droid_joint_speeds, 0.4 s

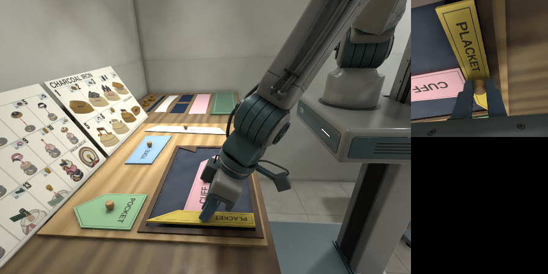R joints -68 53 -26 108 -3 9 63, 480 351 47, 42 -4 -91, 11 99 1, 16. Torso joints 585. Base. Camera 444 680 369, 9 -90 -42, -100 -9 -3

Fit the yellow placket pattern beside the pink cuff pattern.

[-0.02, 0.06, -0.03, -0.02, 0.02, -0.02, 0.03, 1.00, 0.000, 0.000, 0.000, 0.000]
